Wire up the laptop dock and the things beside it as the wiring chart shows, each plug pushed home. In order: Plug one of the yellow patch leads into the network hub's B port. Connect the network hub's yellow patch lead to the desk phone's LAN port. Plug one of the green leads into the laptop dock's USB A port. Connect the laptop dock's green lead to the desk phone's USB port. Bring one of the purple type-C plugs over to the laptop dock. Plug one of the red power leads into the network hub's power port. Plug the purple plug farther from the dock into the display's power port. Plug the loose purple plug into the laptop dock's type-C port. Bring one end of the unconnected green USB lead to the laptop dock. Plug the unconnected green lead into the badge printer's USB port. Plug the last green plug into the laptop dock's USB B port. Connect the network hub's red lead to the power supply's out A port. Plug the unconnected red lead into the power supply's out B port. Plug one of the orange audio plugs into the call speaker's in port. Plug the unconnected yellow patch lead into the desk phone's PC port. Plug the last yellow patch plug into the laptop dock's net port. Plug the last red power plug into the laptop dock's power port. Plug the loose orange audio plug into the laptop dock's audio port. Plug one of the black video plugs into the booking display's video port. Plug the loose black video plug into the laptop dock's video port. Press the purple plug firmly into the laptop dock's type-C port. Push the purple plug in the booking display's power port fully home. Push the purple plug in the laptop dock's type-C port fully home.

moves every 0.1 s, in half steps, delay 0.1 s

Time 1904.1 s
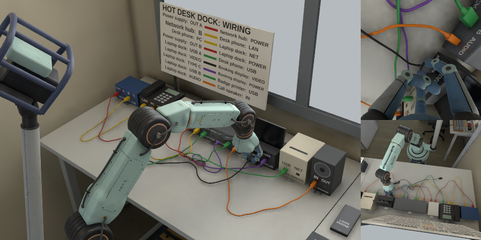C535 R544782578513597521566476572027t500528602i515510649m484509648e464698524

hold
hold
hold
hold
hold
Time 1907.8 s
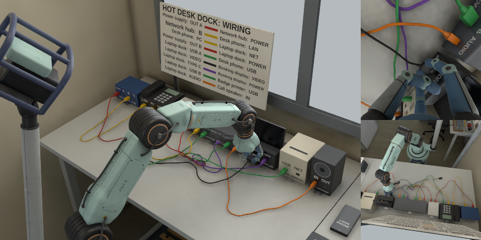C535 R545782579512597520565477572027t500529602i515510649m484507647e464699524

hold
hold
hold
R501502502502498499500
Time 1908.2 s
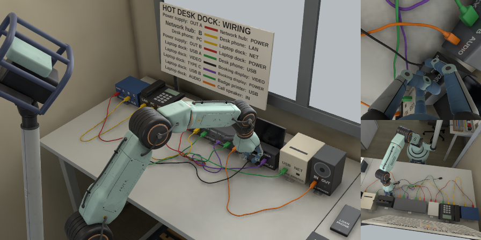C535 R544782579512597520565477572027t500528602i515510649m484507647e464699524

R501502502503496498500
R503500501502496499500
R504500502502496499500
hold
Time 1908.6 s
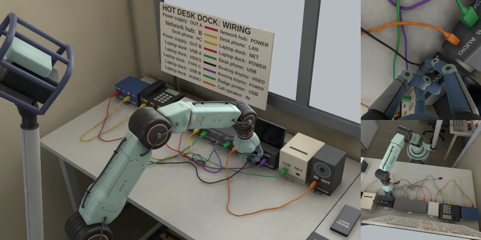C535 R545782579512597522563475573027t500529602i515510649m484506647e464699524

hold
hold
hold
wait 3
R502500503500498500500
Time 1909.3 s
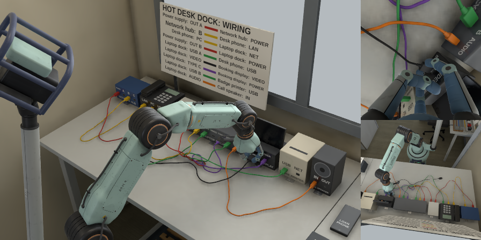C535 R545782579513597522563475574026t500529602i515510649m484506647e464699524

R504502502499496498500
R504502502501496497500
R503500501502496499500
R501500502500500500500
